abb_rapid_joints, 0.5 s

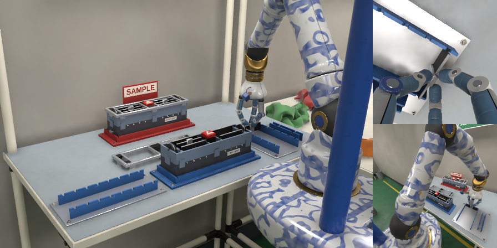R joints 10 29 -14 107 10 45 -29, 475 -162 48, 0 0 -100, 100 -2 0, 13, tips 0 -13 148, 12 7 147, -13 8 147. Torso joints 526. Base. Camera -449 839 563, 73 -57 -37, -61 -79 2
MoveAbsJ [9.9,29.1,-14.4,107.1,9.9,44.9,-28.7], vmax, fine, tool0;
g_MoveTo 12.6;
Set_thumb [0.0,-13.3,147.6];
Set_index [12.4,7.2,147.1];
Set_middle [-12.9,8.1,147.1];
Set_torso [525.8];
Set_base [0.0,0.0,0.0];

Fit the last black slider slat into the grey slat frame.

MoveAbsJ [9.2,25.3,-15.2,105.3,8.5,50.3,-27.5], vmax, fine, tool0;
g_MoveTo 0.0;
Set_thumb [0.0,-9.2,145.7];
Set_index [9.4,5.2,145.2];
Set_middle [-9.9,5.1,145.3];
Set_base [0.0,-0.1,0.0];
